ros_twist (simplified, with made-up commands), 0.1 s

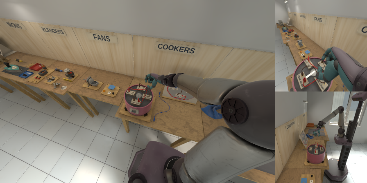R 429 331 317, -27 50 -82, 72 67 18, 14, tips 17 26 107, 17 68 108, 6 44 74, -10 40 66, -21 39 60. Base. Camera 9 188 795, 56 28 -78, 45 -89 0

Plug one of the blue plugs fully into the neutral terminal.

twist: {linear: {x: 0.021, y: -0.108, z: -0.109}, angular: {x: -0.37, y: -0.57, z: -0.14}}
gripper: {position: 0.014}
thumb: {thumb_x: 0.000, thumb_y: 0.000, thumb_z: 0.000}
index: {index_x: 0.000, index_y: 0.000, index_z: 0.000}
middle: {middle_x: 0.000, middle_y: 0.000, middle_z: 0.000}
ring: {ring_x: 0.000, ring_y: 0.000, ring_z: 0.000}
little: {little_x: 0.000, little_y: 0.000, little_z: 0.000}
cmd_vel: {linear: {x: 0.000, y: 0.000}, angular: {z: 0.00}}
